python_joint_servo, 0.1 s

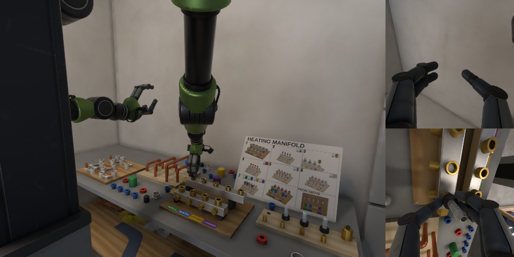R joints -36 35 45 -9 -60 -155, 548 115 115, -30 -8 -95, -92 -22 31, 21, tips 0 -20 144, 12 17 146, -12 18 146. L joints 0 -50 142 2 -15 -2, 394 223 479, 88 0 47, 47 0 -88, 44, tips 0 31 145, 12 -30 147, -12 -30 147. Torso joints 840. Base. Camera -195 -395 481, 81 56 -17, 57 -82 0
right.servo_j([-0.621, 0.611, 0.787, -0.164, -1.048, -2.700])
right.gripper.move(0.021)
right.move_thumb(0.000, -0.020, 0.144)
right.move_index(0.012, 0.017, 0.146)
right.move_middle(-0.012, 0.018, 0.146)
left.servo_j([0.006, -0.867, 2.482, 0.026, -0.257, -0.027])
left.gripper.move(0.044)
left.move_thumb(0.000, 0.031, 0.145)
left.move_index(0.012, -0.030, 0.147)
left.move_middle(-0.012, -0.030, 0.147)
torso.move(0.840)
base.move(0.000, 0.000, 0.000)

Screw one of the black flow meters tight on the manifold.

right.servo_j([-0.615, 0.597, 0.812, -0.344, -1.221, -2.041])
right.gripper.move(0.004)
right.move_thumb(0.000, 0.007, 0.131)
right.move_index(0.012, -0.003, 0.137)
right.move_middle(-0.012, -0.001, 0.137)
left.servo_j([0.003, -0.869, 2.483, 0.016, -0.255, -0.016])
left.move_thumb(0.000, 0.032, 0.145)
